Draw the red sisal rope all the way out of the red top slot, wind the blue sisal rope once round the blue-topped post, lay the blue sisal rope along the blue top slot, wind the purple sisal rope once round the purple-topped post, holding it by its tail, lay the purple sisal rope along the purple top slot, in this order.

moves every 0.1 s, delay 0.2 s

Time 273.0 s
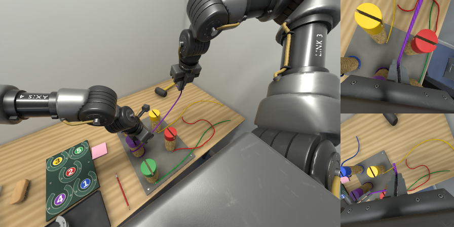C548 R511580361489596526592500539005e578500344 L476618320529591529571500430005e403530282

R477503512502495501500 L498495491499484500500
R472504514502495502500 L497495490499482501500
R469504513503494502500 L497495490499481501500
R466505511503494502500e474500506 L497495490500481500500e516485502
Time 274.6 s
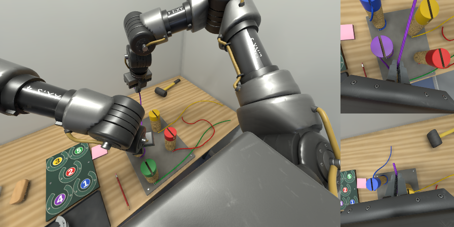C548 R453590368472590532576501565005e530506349 L469612307492592538598499522005e425514284

R453512483502495502500 L492500495499481500500
R454512482502494502500 L491502496499482500500e515491498
R458513482502495502500 L491503497499483500500e517487496
R468513486502496502500 L493506498500488501500
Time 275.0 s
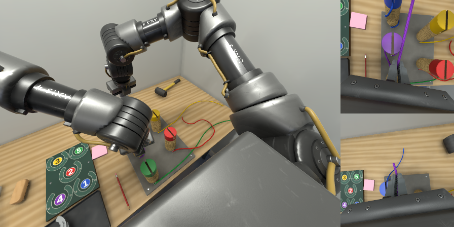C548 R434594362468589532571500570005e514511345 L466612305483593533588499547005e429512284

R479512491 L495507499500492500500
R490509497501499501500 L497506500500496500500
L499504501
hold
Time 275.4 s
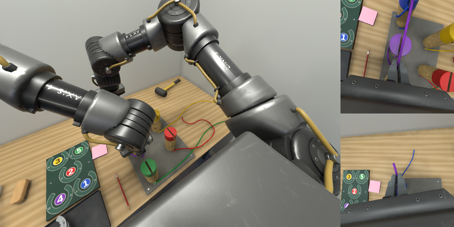C548 R425599358465588533568500573005e505515343 L463615305478593531581500558005e432512284

L501500499
hold
hold
hold
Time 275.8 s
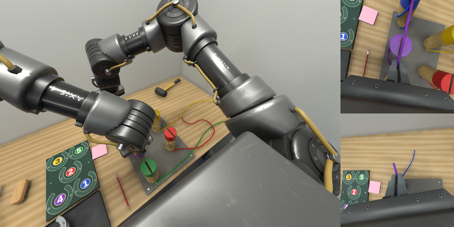C548 R425599358465588533568500573005e505515343 L463615305478593531581500558005e432512284

R500503500 L500503500
R500506500 L501506500
R500509500 L501508499
R500509500 L500509499
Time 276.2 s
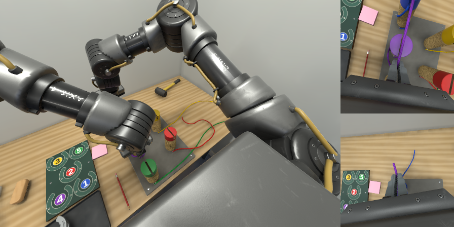C548 R425601358465588533568500573005e505516343 L463617305478593531582500558005e432513285

R500509500 L500510499
R500510500 L500510500
R500511500 L500510500
R500511500 L500510499
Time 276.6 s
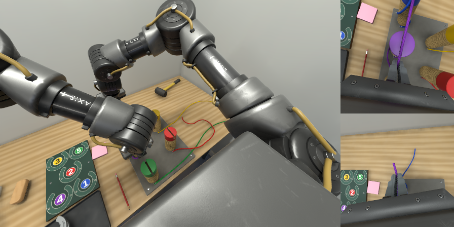C548 R425604358465588533568500573005e504518344 L463620305478593531581500558005e433516286

R500507500e498501499 L500507500
hold
hold
hold
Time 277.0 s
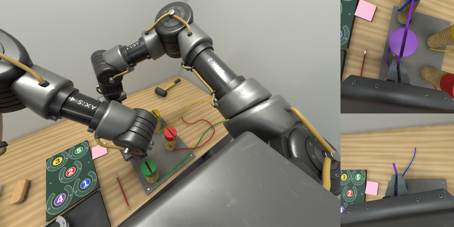C548 R425607358465587533568500573005e504519344 L463623305478593531582500558005e434518287

hold
hold
hold
R500500501
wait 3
L501500499500500500519
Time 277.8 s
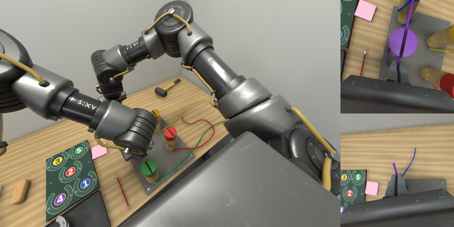C548 R425607358465588533568500573005e504519344 L463623305478593531581500558005e434518287

hold
hold
hold
hold
hold
